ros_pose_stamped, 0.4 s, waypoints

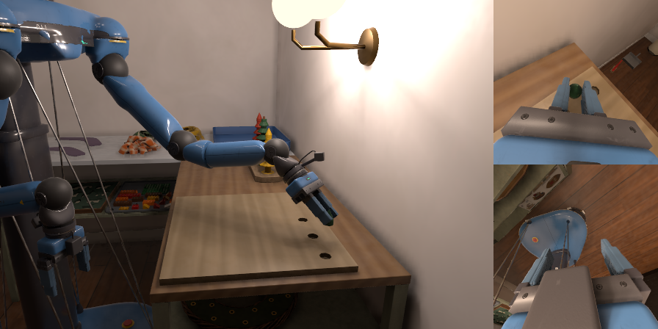R 202 -228 763, 0 0 -100, -8 -100 0, 94. L 820 0 894, 69 -33 -64, -43 -90 0, 25. Base. Camera 794 -830 1276, -22 93 -29, 97 23 1
right_pose: {position: {x: 0.2020, y: -0.2275, z: 0.7631}, orientation: {x: 0.999, y: -0.042, z: -0.002, w: 0.001}}
right_gripper: {position: 0.0940}
left_pose: {position: {x: 0.8200, y: 0.0004, z: 0.8938}, orientation: {x: 0.884, y: -0.201, z: 0.411, w: 0.093}}
left_gripper: {position: 0.0253}
base: {forward: 0.0000, left: 0.0000, turn_left: 0.000}

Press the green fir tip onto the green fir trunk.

right_pose: {position: {x: 0.2017, y: -0.2273, z: 0.7634}, orientation: {x: 0.999, y: -0.042, z: -0.001, w: 0.002}}
left_pose: {position: {x: 0.7591, y: 0.1347, z: 0.9372}, orientation: {x: 0.896, y: -0.137, z: 0.418, w: 0.064}}
left_gripper: {position: 0.0004}
base: {forward: 0.0000, left: -0.0002, turn_left: 0.000}
